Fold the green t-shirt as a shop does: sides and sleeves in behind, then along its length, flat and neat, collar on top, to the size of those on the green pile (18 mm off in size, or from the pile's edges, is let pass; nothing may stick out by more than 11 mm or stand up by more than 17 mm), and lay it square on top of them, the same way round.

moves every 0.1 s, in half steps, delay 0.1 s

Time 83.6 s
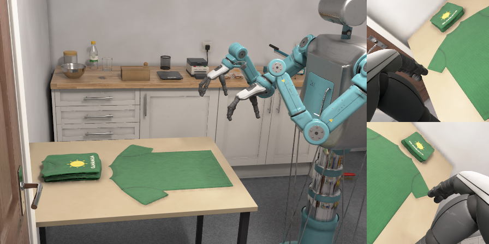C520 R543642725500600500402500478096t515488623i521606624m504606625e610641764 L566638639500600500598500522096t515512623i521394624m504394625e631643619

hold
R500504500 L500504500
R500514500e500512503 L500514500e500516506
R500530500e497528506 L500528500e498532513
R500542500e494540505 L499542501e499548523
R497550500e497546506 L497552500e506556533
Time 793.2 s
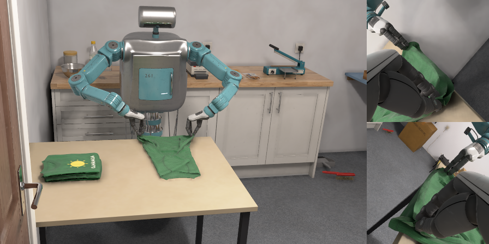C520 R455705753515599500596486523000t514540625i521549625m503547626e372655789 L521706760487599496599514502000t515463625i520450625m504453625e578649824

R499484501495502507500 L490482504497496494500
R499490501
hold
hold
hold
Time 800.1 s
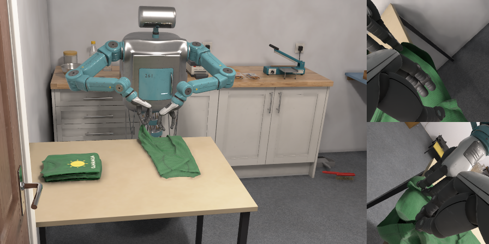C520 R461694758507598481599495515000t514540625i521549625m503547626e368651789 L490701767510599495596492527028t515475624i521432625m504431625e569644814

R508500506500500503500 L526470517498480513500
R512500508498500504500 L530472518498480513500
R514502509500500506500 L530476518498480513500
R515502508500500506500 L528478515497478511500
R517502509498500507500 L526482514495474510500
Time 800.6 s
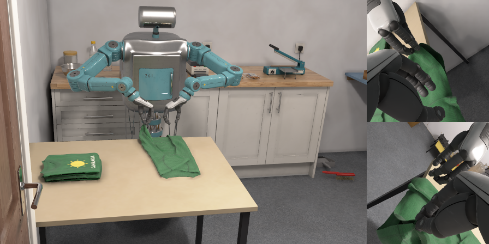C520 R463694760504598481599499515000t514541625i521549625m503547626e372651787 L497694771499600493590503544028t515475624i521432625m504431625e580643824

R518504511498500507500 L528484512497470508500
R521506511500500506500 L529484514497468508500
R519506509500500506500 L529484514495468507500
R519506509500500506500 L529486514497468506500
R519508509500500506500 L531486513497468506500
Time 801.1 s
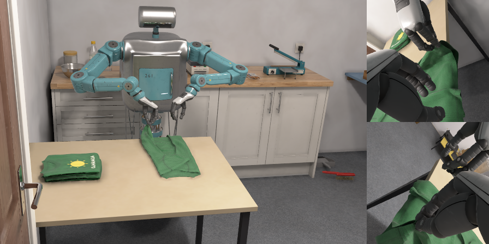C520 R468695762499598480599504515000t514541625i521549625m503547626e377652784 L504689774495599489574512566028t515475624i521432625m504431625e587644834

R521508508501500507500 L531488513495466507500
R518508508 L531490513495466507500
R517508506501500504500 L531490513497468508500
R513508505 L532492511498468507500
R511506503500500503500 L532494511497470506500
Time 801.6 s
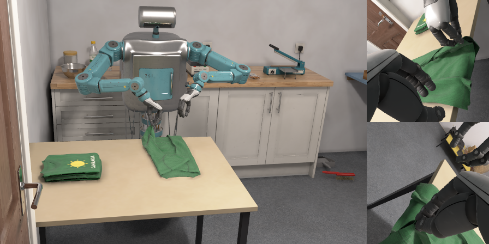C520 R473698764494598481599509515000t514541625i521549625m503547626e383653782 L512686777492598484551518584028t515475624i521432625m504431625e592645844

R506504503 L520496506497480503500
hold
L500500500
hold
hold
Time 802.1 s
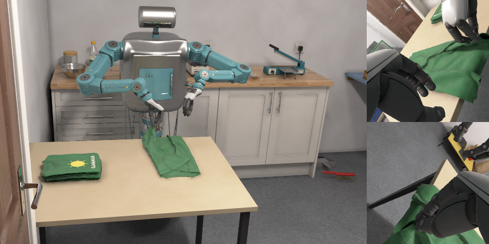C520 R474698765493598481598510515000t514541625i521549625m503547626e384653782 L516686778492598482540520589028t515475624i521432625m504431625e593645846

hold
R508502503500500503500
R518506505
R525508507501500504500
R525510507501502504500
R527510508503502506500
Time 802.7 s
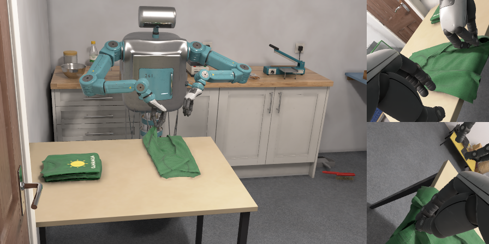C520 R478700766490598482598512514000t514541625i521549625m503547626e389654781 L516686778492598482540520589028t515475624i521432625m504431625e593645846

R528512507503500506500
R528514507503500506500
R527516505501500507500
R524516505502500509500
R521514505502500509500
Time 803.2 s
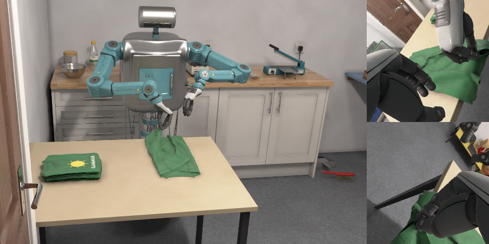C520 R485703767484597484597518515000t514541625i521549625m503547626e399655779 L516686778492598482540520589028t515475624i521432625m504431625e593645846

R517512503501502507500
R513510502500502506500
R506508500
R503504500
hold
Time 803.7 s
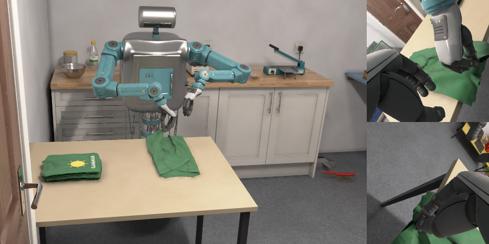C520 R487706768480597485597522514000t514541625i521549625m503547626e403656779 L516686778492598482540520589028t515475624i521432625m504431625e593645846

hold
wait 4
R497506500500500497500
R497512500502500496500
R496518501502500493500
R496520501502500493500
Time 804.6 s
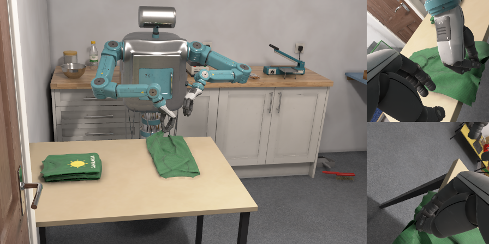C520 R487708768483598486597519514000t514541625i521549625m503547626e402657780 L516686778492598482540520589028t515475624i521432625m504431625e593645846

R493520501500500494500
R494516500500500494500
hold
hold
hold
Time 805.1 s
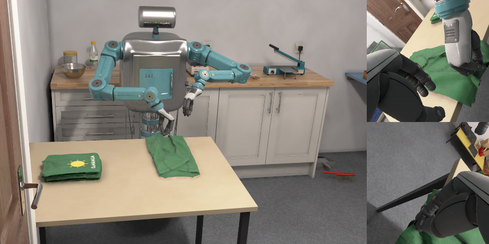C520 R486711768487598486598515514000t514541625i521549625m503547626e399660782 L516686778492598482540520589028t515475624i521432625m504431625e593645846

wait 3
R504498499
R510496499
R513494499
R513492499
R511492500
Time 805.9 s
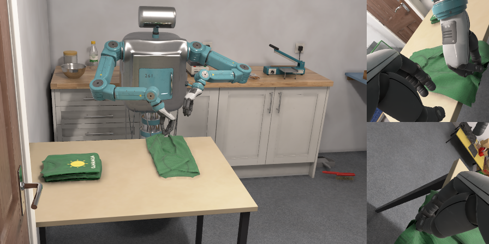C520 R488710768487598486598515514000t514541625i521549625m503547626e401659781 L516686778492598482540520589028t515475624i521432625m504431625e593645846

R510494499
hold
hold
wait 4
R501498501t503519492i499489495m501495496
R504496502t502505497i500501500m501506499
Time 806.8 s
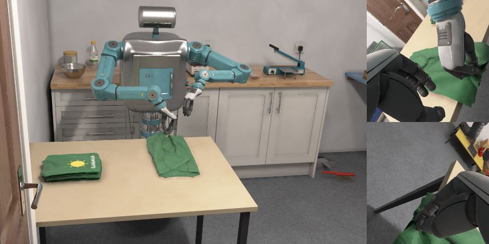C520 R489709768487598486598515514000t514541625i521549625m503547626e402659781 L516686778492598482540520589028t515475624i521432625m504431625e593645846

R506494500t501489499i501515500m501515500
R506494500t501484500i500520500m501517500
R506494500t501482500i500519499m500514499
R506494500t500491501i500510500m500509500
R504496502t500497500i500503500
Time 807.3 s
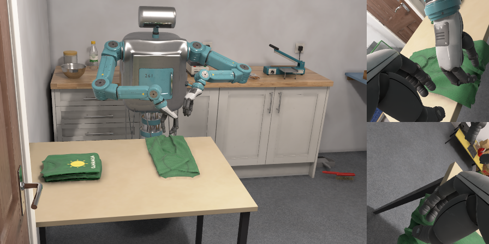C520 R491708768487598486598515514028t515525624i521569625m504566625e404658780 L516686778492598482540520589028t515475624i521432625m504431625e593645846

R504496502i500499500
Ri500499500
hold
hold
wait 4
R497488503500502497500
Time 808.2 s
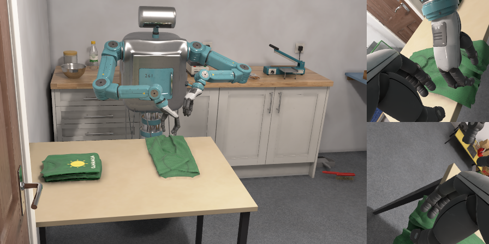C520 R492707768487598486598515514030t515524624i521570625m504569625e404658780 L516686778492598482540520589028t515475624i521432625m504431625e593645846

R496474504500506494500e483490497
R493466504500510492500e476488495
R491464508502512490500 Le501494499
R487466509502514487500
R485468511501516486500
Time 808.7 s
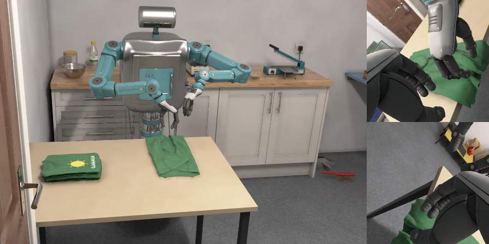C520 R490699770493599487600507506030t515524624i521570625m504569625e398656780 L516686778492598482540520589028t515475624i521432625m504431625e593645846

R482474513502520485500
R478476515501524483500
R474478516499526482500
R470482517499526482500
R467486517499526482500
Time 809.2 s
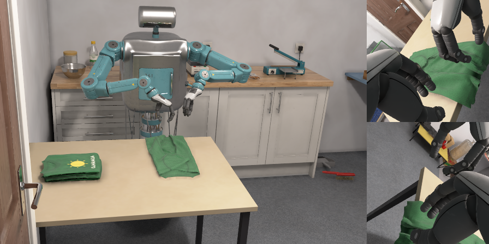C520 R484693774506599487598492485030t515524624i521570625m504569625e386660785 L516686778492598482540520589028t515475624i521432625m504431625e593645846

R465488518499524482500
R464488520499524482500
R462490518501522483500
R464494517501520486500
R465498516499518487500
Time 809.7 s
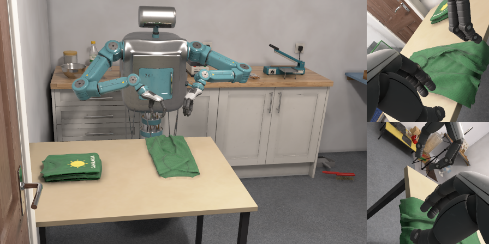C520 R475690778519597484591477465030t515524624i521569625m504569625e373664794 L516686778492598482540520589028t515475624i521432625m504431625e593645846

R470500514500516489500
R473500512502514490500
R484500506500508494500
hold
R500500500
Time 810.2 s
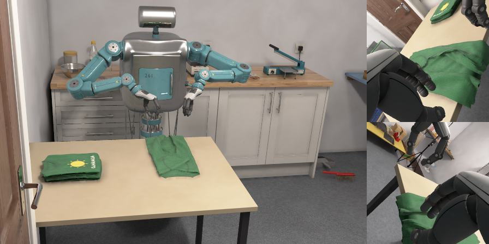C520 R470690781524595482585470456030t515524624i521569625m504569625e366666801 L516686778492598482540520589028t515475624i521432625m504431625e593645846

hold
hold
R502500487501504501500t500504500i500496500m500495500
R502502476503506503500
R504502466504508502500t500504500i500496500m500495500
R504502463504510502500t500504500i500496500m500496500
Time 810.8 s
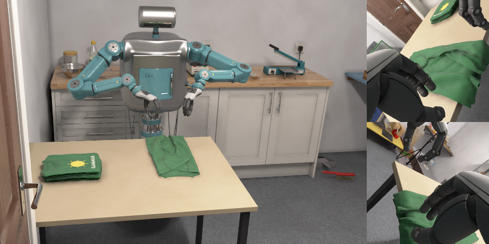C520 R471690777522596483584472453023t515528624i521566625m504564625e368666799 L516686778492598482540520589028t515475624i521432625m504431625e593645846

R506502459504512504500i500496500
R506504454504512504500t500504500
R508506449507512505500t500504499i500498499m500498499
R508506447507514505500t500501500i500499500m500499500
R509506442505514506500t500503500i500498500m500498500
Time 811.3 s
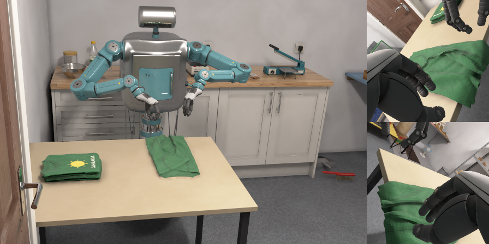C520 R472691765517598486579478443013t515533624i521561625m504561625e374665795 L516686778492598482540520589028t515475624i521432625m504431625e593645846

R511508438505516506500t501508498i500495499m500497499
R512508437507516505500t500501500i501500500m500500499
R514508435507516505500t499497501i500502501m500502500e536492475
R514508433505514506500e538488473
R517510430505512506500e543488473
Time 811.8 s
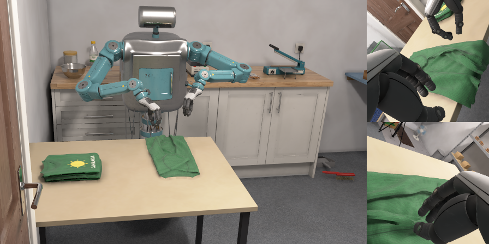C520 R475693748510599490571486431013t515533624i521561625m504561625e383664789 L516686778492598482540520589028t515475624i521432625m504431625e593645846

R518510426505512506500t500499500e548486475
R520510422505510506500
R520510422505510506500
R518512426505510506500
R515514434505508506500
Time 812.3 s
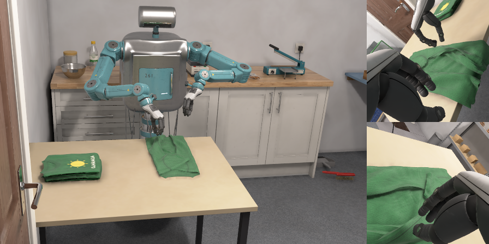C520 R479696729504600496565494424014t515532624i521561626m504561625e397660782 L516686778492598482540520589028t515475624i521432625m504431625e593645846

R515516443504508504500
R512518454504508504500
R508522465504508504500
R507534478
R503544489
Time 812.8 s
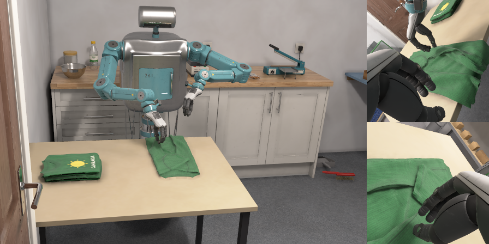C520 R482702718500600500560500420014t515532624i521561626m504561625e408657780 L516686778492598482540520589028t515475624i521432625m504431625e593645846

R500542508
R498532524
R498516521
hold
hold
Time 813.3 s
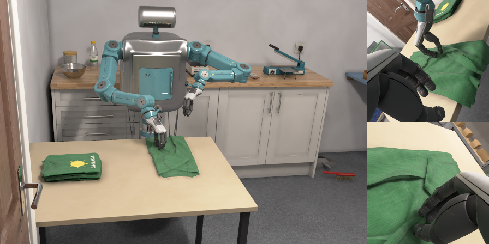C520 R482709721500600499560499420014t515532624i521561626m504561625e407661782 L516686778492598482540520589028t515475624i521432625m504431625e593645846

hold
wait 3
R498500513
R496500525
R494502532
R493502534
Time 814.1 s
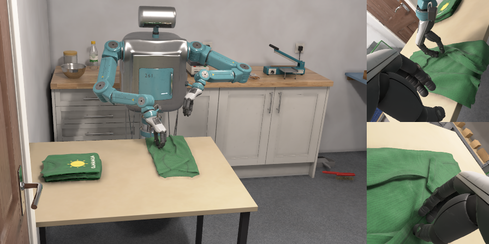C520 R481709725500600499560499420014t515533624i521561626m504561625e405663783 L516686778492598482540520589028t515475624i521432625m504431625e593645846

R494502532
R496502534e480506505
R496500534
R494500532
R496500534
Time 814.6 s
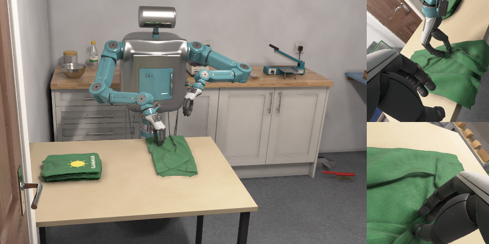C520 R480709733500600499560499420014t515533624i521561626m504561625e399665785 L516686778492598482540520589028t515475624i521432625m504431625e593645846

R496500534
R497500532
R497500532
R496500534
R496500534
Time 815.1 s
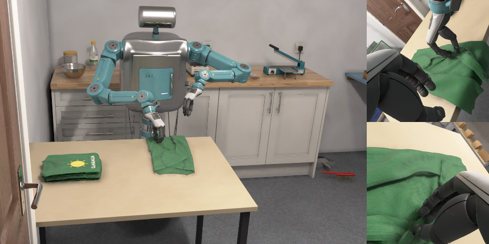C520 R479709742500600499560499420014t515533624i521561626m504561625e396667787 L516686778492598482540520589028t515475624i521432625m504431625e593645846

R497500532
R499500531
R499500520
hold
hold
